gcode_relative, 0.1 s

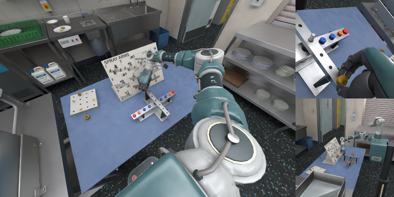R 507 -307 113, 0 1 -100, -40 92 1, 15, tips 15 32 123, 23 62 125, 6 63 125, -9 40 63, -21 39 57. Base. Head -35 54. Camera 114 -47 651, 48 -33 -82, -57 -82 0

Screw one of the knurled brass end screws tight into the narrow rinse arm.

G91 G1 X0.0 Y0.0 Z0.0 A0.0 B-0.2 C-6.4 S0.2
M100 (thumb) -0.2 1.6 -1.2
M100 (index) 0.0 -2.0 -0.6
M100 (middle) 0.4 -1.1 -1.1
